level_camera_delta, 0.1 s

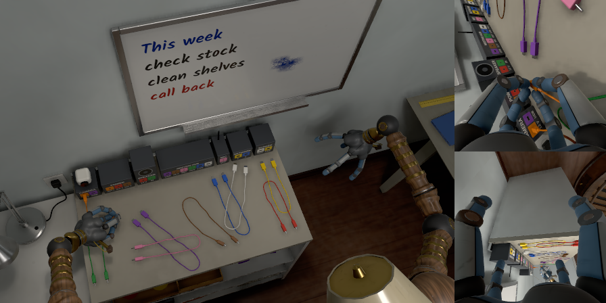R 530 1660 869, -50 87 -6, -52 -35 -77, 195, tips 0 -110 179, 109 0 179, 0 109 179, -109 0 179. L -383 1699 607, 46 61 64, 31 56 -77, 11, tips 0 19 178, 14 0 176, 0 -12 175, -19 -2 178. Base. Camera 1755, 4 88 47, 100 -4 0

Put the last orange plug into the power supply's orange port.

R500500500t500500500m500500500r500500500 L500498502500496500496t500495497i498500498m500502499r506504497 B500500500
